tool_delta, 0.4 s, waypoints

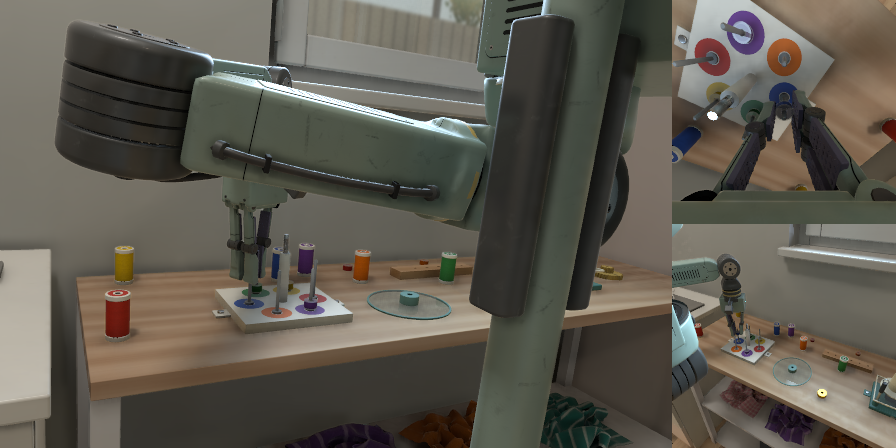R -103 210 739, 0 100 0, -54 0 -84, 18. Base. Camera 280, 2 18 98, 100 -9 0

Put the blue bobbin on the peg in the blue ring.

R500500533500500500496 B500500500
